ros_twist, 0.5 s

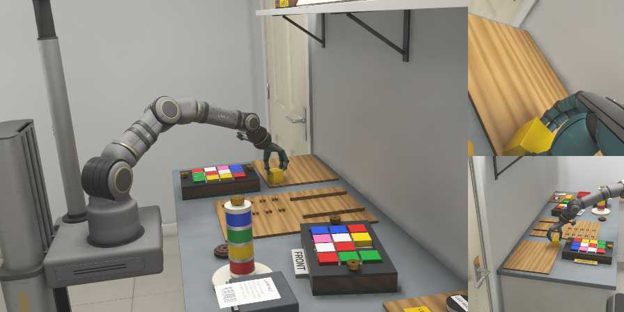R 580 362 964, 0 0 -100, 95 31 0, 36, tips 13 13 105, 18 61 105, 3 62 105. Base. Camera 223 -1204 1493, 13 95 -28, 99 -16 -7

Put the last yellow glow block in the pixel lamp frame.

twist: {linear: {x: 0.007, y: -0.057, z: 0.128}, angular: {x: 0.00, y: 0.00, z: -0.04}}
gripper: {position: 0.021}
thumb: {thumb_x: 0.000, thumb_y: 0.000, thumb_z: 0.000}
index: {index_x: 0.000, index_y: 0.000, index_z: 0.000}
middle: {middle_x: 0.000, middle_y: 0.000, middle_z: 0.000}
cmd_vel: {linear: {x: 0.000, y: 0.000}, angular: {z: 0.000}}
